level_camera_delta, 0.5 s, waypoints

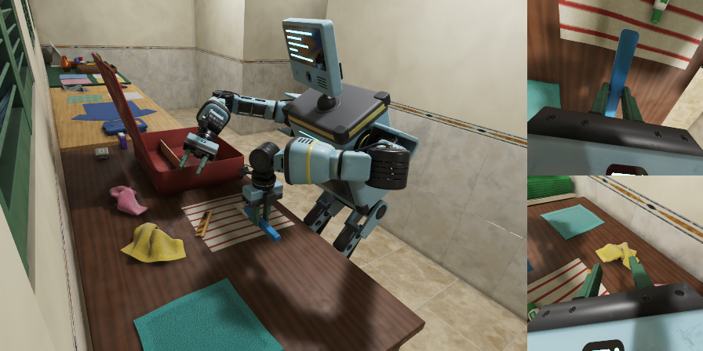R -214 457 922, -24 47 -85, -94 -34 7, 48. L 26 544 779, 0 100 1, 85 -1 53, 23. Base. Camera 654, 3 45 89, 100 -6 0

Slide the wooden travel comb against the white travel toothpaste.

R516540538547468513500 L500500500500500500497 B500500500
